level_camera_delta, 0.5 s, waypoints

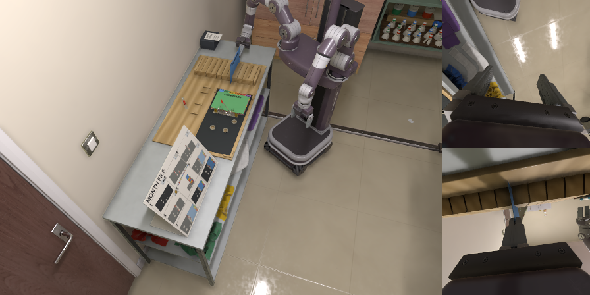R 33 1390 1748, -31 36 -88, 95 3 -32, 1. L 350 1368 1144, 0 100 0, 65 0 -76, 94. Base. Camera 1482, -5 81 58, 100 6 0

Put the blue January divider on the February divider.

R486427479494508497499 L500500500 B500500500
